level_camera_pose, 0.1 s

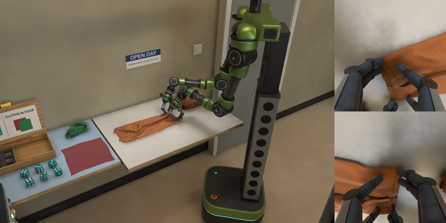R -9 1148 1897, -1 100 0, 71 1 71, 30, tips 0 -24 145, 12 23 147, -12 23 147. L 53 1149 1797, 0 100 0, -98 0 -20, 29, tips 0 23 145, 12 -23 147, -12 -23 147. Base. Camera 1981, -1 52 85, 100 1 0
R498787724499600500571501571030t500500500i500500500m500500500 L513787699500600500402500480029t500500500i500500500m500500500 B500500500

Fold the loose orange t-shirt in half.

R498788724499600500571501571030t500501500 L513789699500600500402500480029
